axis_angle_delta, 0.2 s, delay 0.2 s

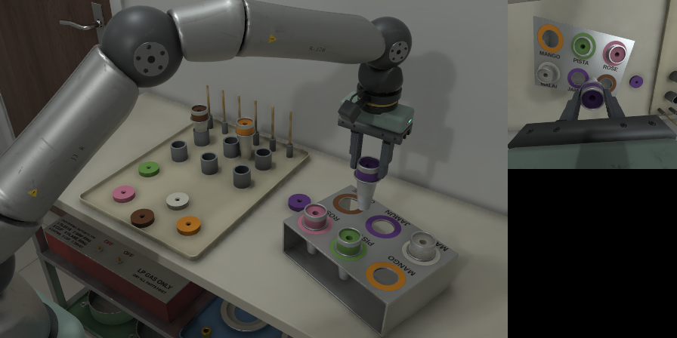R 581 -335 202, 0 0 -100, 0 100 0, 41. Base. Camera -154 -628 735, 66 49 -57, 58 -81 -2

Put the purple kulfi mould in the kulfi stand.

position: -0.1 -4.1 -1.3; rotation: -0.89 -0.43 -0.15 0.2; gripper: 3.1
base: 0.0 0.0 0.0
